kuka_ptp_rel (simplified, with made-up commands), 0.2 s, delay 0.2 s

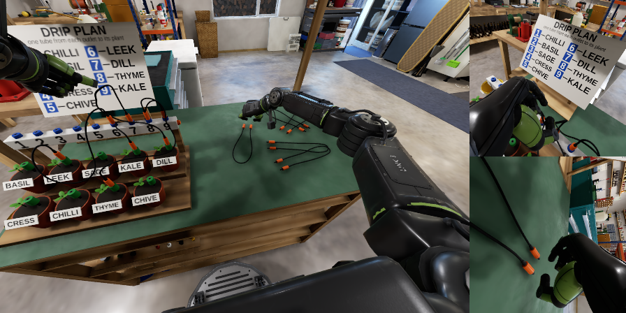R joints 82 34 -89 54 101 -38 -66, 718 -228 41, 49 -20 -85, 37 93 0, 13, tips 18 27 106, 17 67 107, 6 43 74, -10 41 66, -21 39 59. L joints 112 57 -83 110 60 -85 122, 563 255 324, 57 -40 -72, -57 -82 0, 11, tips 17 -29 106, 17 -65 107, 6 -44 74, -10 -40 66, -22 -39 60. Torso joints 375. Base. Camera 101 -16 492, 65 -14 -74, -21 -98 0

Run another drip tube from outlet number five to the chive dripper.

R: PTP_REL {A1 -0.27, A2 0.17, A3 0.00, A4 0.24, A5 -0.12, A6 0.25, A7 0.03}
R: GRIP(12.9)
L: GRIP(11.4)
